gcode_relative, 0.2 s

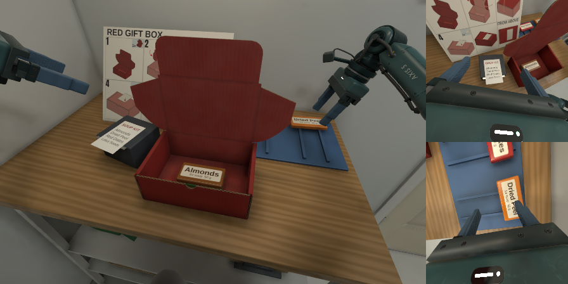R 558 -426 82, 11 36 -93, 94 -34 -2, 75. L 538 183 251, 46 -61 -64, -82 -57 -5, 110. Base. Camera 113 -16 406, 75 -15 -64, -19 -98 0

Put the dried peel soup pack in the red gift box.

T1 G91 G1 X19.7 Y-13.1 Z-1.6 A0.0 B-0.1 C0.6 S74.9
